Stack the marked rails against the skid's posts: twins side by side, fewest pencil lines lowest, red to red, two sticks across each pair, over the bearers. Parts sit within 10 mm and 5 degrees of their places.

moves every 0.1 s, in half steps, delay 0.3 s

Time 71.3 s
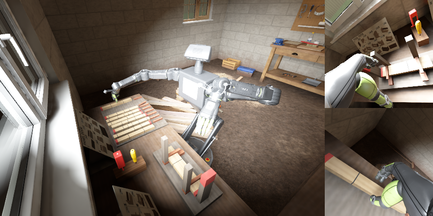C536 R370703571500600499446501584043t515518625i523575626m506576626r490540566l478539559e453643585 L547632394500600500563500578096t515512623i521394624m504394625r487393622l472396602e637607416

hold
hold
hold
hold
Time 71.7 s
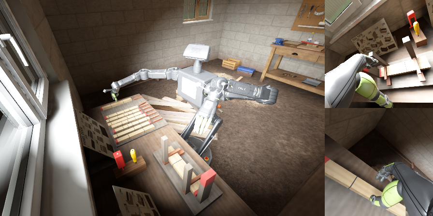C536 R369703572500600499446501584043t515518625i523575626m506576626r490540566l478539559e451643588 L547633395500600500563500578096t515512623i521394624m504394625r487393622l472396602e635608419

hold
hold
hold
R503508497
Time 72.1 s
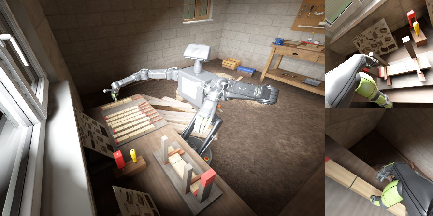C536 R369703573500600499446501584043t515518625i523575626m506576626r490540566l478539559e451643588 L546633395500600500563500578096t515512623i521394624m504394625r487393622l472396602e635607419

R504522494498500501500
R505526496
R504524499
R502522499
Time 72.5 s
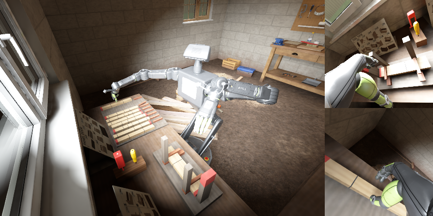C536 R370705572500600499446501584043t515518625i523575626m506576626r490540566l478539559e451643588 L547633395500600500563500578096t515512623i521394624m504394625r487393622l472396602e635607419

R502520499
R502518499
R502514499
hold
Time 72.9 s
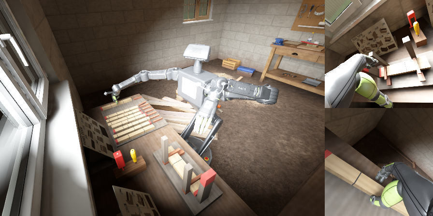C536 R370710572500600498446501584043t515518625i523575626m506576626r490540566l478539559e451646587 L546633395500600500563500578096t515512623i521394624m504394625r487393622l472396602e635607419

R501500502
hold
R503498501
Rt500508500i500493500m500493500
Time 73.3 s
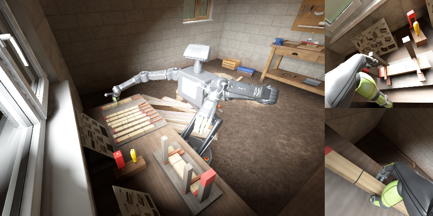C536 R370713571500600498446501584043t515518625i523575626m506576626r490540566l478539559e451647586 L546633395500600500563500578096t515512623i521394624m504394625r487393622l472396602e635607419

R503498501t500506499i500497499m500497499
Rt501519496i499491498m500491497r500500499l500500499
Rt500502499i500498499m500498499r500500501l501500500
Rt501516496i499490498m499491497r500500499l501500499
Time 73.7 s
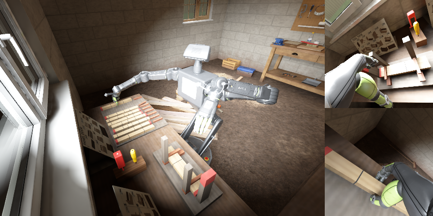C536 R370713572500600498446501584037t515521625i524572626m506573626r490540566l478539559e451647586 L547633395500600500563500578096t515512623i521394624m504394625r487393622l472396602e635607419

Rt503530490i499483496m499484495r500500497l501500497
R502492499t505540483i498478494m499479492
R502466499i498480494m499481492r500500497
R502434499t505540483i497480494r500500497l500500498
R509420495498498501500m499481492l500501498
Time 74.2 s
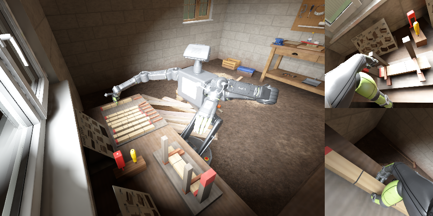C536 R370714572500600498446501584031t515524624i523570625m506570625r490540565l479539558e451648586 L546633395500600500563500578096t515512623i521394624m504394625r487393622l472396602e635607419

R520424484500494500500i498479493r500500497l501501498
R541448461500488500500r500500497l500501498e507472529
R563472435500480500500
R581484420500474500500r499501498l500500498
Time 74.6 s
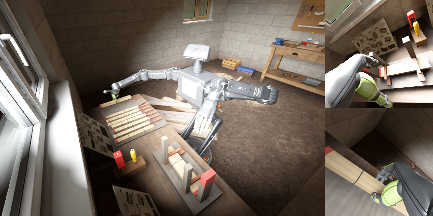C536 R370703571500600498446502584030t515525624i523570625m505569625r491540561l479539555e451643589 L546633395500600500563500578096t515512623i521394624m504394625r487393622l472396602e635607419

R588486411500472500500
R591488408499470498500
R592488405499470498500r500501499l500501499e499496496
R592488405500470500500e494494483
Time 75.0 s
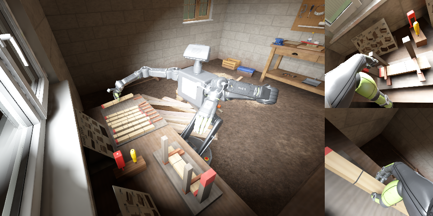C536 R382695559499600498435501576030t515525624i524569625m506569625r490540558l479540553e453639596 L546633395500600500563500578096t515512623i521394624m504394625r487393622l472396602e635607420

R592488405500470500500e490494474
R591488408499470498500r500501499l500501499e488500462
R592486405499468498500e486496456
R591486408499468498500
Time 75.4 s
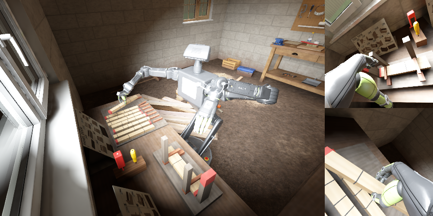C536 R402693539499600499419500559030t515525624i524569625m506569625r490542557l478541551e453639595 L547633395500600500563500578096t515512623i521394624m504394625r487393622l472396602e635607419

R592488409500470500500
R591486408500470500500
R591488408499470498500e490496418
R589488408499470498500e494486412
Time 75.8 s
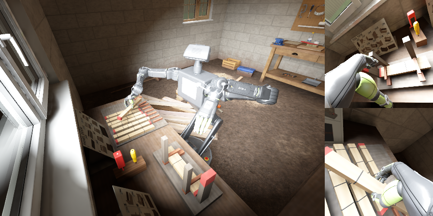C536 R422691519499600499408500539030t515525624i524569625m506569625r490542556l478542551e450638586 L547633395500600500563500578096t515512623i521394624m504394625r487393622l472396602e635607420

R589486408500470500500e500464406
R590486410500470500500e507454401
R588484411500470500500e513466405
R590486410500470500500e519484405
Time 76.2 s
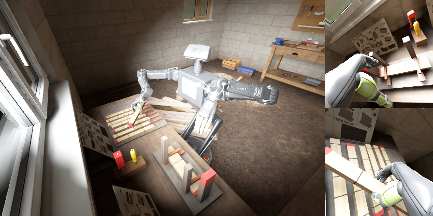C536 R442688498500600499402500518030t515525624i524569625m506569625r490542556l478542551e448637569 L547633395500600500563500578096t515512623i521394624m504394625r487393622l472396602e635607419

R590486410498470501500e528490404
R590486410498470501500e536492403
R587486413499470498500e541492410
R583486419499472498500
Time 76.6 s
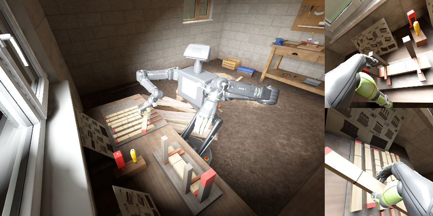C536 R461686478499600500400499495030t515525624i524569625m506569625r490542556l478542551e451630547 L547633395500600500563500578096t515512623i521394624m504394625r487393622l472396602e635607419

R572488430498476501500
R553492448498482501500
R533492468500488500500
R517494487
